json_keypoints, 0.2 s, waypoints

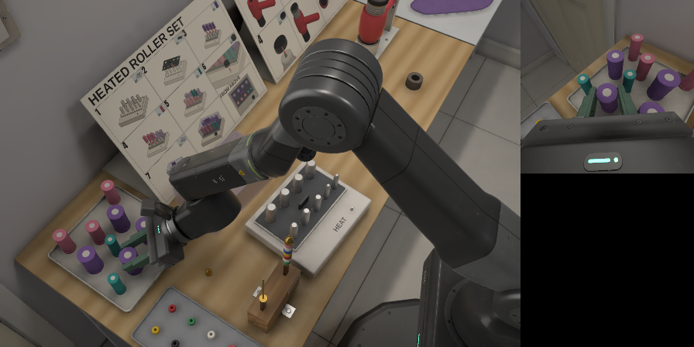R 740 46 61, 72 38 -58, 47 -88 0, 34. Base. Camera 382 358 943, 15 -53 -83, -96 -27 0
{"arm": {"points": [653.6, 0.0, 130.1, 727.2, 70.1, 60.8, 752.9, 22.1, 60.8]}, "base": [0.0, 0.0, 0.000]}

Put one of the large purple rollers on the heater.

{"arm": {"points": [654.0, 0.1, 145.6, 735.3, 54.9, 75.8, 744.8, 37.3, 75.8]}}
